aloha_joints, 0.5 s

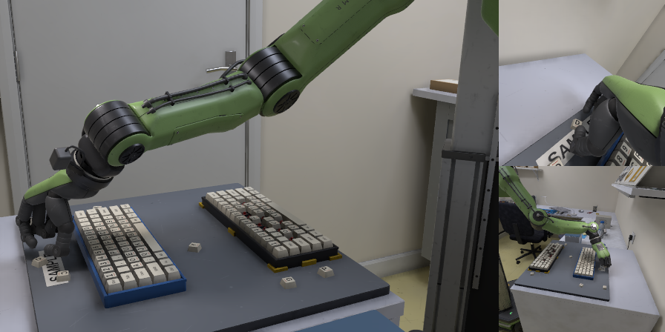R joints 20 42 58 -71 95, 475 -633 27, 22 -8 -97, -22 -98 3, 14, tips 17 26 106, 17 68 108, 7 43 74, -10 40 66. Torso joints 790. Base. Camera 1009 -79 364, -88 -38 -28, -40 92 1
[0.347, 0.730, 1.019, -1.236, 1.653, 0.15, 0.017, 0.026, 0.106, 0.017, 0.068, 0.108, 0.007, 0.043, 0.074, -0.010, 0.040, 0.066, 0.790, 0.000, 0.000, 0.000]

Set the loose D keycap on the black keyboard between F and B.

[0.374, 0.714, 0.932, -1.157, 1.642, 0.15, 0.017, 0.026, 0.106, 0.017, 0.068, 0.108, 0.007, 0.043, 0.074, -0.010, 0.040, 0.065, 0.790, 0.000, 0.000, 0.000]
